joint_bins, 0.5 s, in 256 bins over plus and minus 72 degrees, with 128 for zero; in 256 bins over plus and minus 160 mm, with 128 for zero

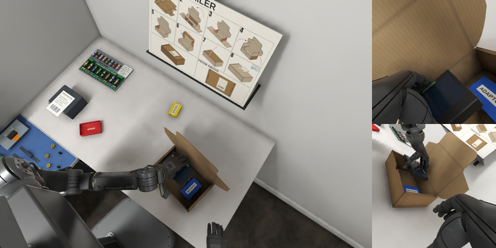R joints -36 64 -1 126 59 -27 -15, 343 -261 131, 13 11 -98, 74 65 17, 78, tips 12 -6 105, 18 85 106, 3 85 105, -11 85 102, -24 84 88. L joints 3 8 -42 106 -20 -66 49, 438 4 83, 14 -10 -99, -99 -1 -14, 81, tips 14 9 103, 17 -92 103, 3 -88 105, -11 -88 102, -23 -81 89. Torso joints 835. Base. Camera 321 -158 1112, 26 27 -93, 72 -70 0

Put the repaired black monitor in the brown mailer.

128 128 128 128 128 128 128 247 128 128 128 128 128 128 128 128 128 128 128 128 128 128 128 134 130 123 111 134 134 136 227 128 128 128 128 128 128 128 128 128 128 128 128 128 128 128 128 128 128 128
